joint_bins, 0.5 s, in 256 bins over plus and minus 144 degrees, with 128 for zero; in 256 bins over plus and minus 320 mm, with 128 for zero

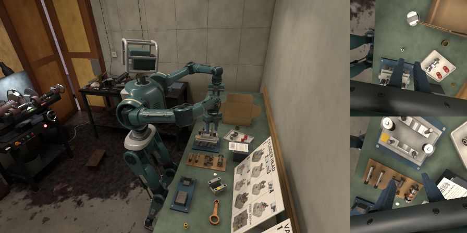R joints 102 12 -102 88 102 -81 -58, 455 3 170, -1 0 -100, 75 66 -1, 52. L joints 106 58 -93 103 101 -98 -45, 447 281 251, 0 -1 -100, 100 -1 0, 20. Torso joints 450. Base. Camera 552 -1034 882, -26 82 -51, 96 27 -6

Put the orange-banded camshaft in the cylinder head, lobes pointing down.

121 136 125 121 123 132 78 241 128 128 128 128 128 128 128 46 127 128 128 128
